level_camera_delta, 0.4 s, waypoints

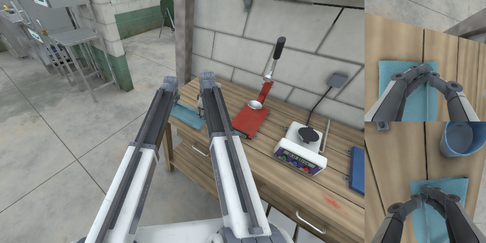R 124 622 639, 4 100 1, -64 3 -77, 0, tips 0 -5 146, 12 3 147, -12 5 147. L -45 620 761, 4 88 47, 60 -40 70, 0, tips 0 5 146, 12 -3 147, -12 -3 147. Camera 654, 0 72 69, 100 0 0

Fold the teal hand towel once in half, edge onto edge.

R502502501500500500500t500529480i500477487m500477487 L500501501501500500500t500471480i500524486m500522487
